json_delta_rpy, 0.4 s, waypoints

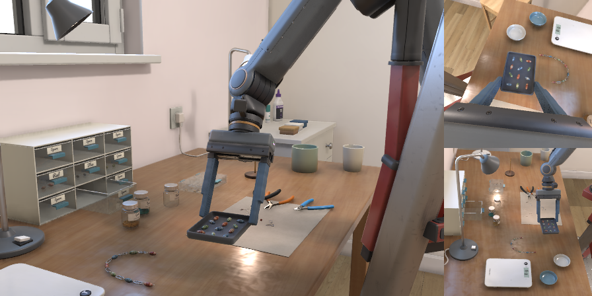R 154 423 90, -39 32 -87, 62 78 0, 89. Camera -619 681 385, 94 -30 -20, -30 -95 0

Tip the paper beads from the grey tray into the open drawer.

{"arm": {"position": {"x": 38.3, "y": 13.9, "z": 18.3}, "rotation": {"roll": 0.4, "pitch": 0.1, "yaw": -16.8}, "grip": 0.67}}
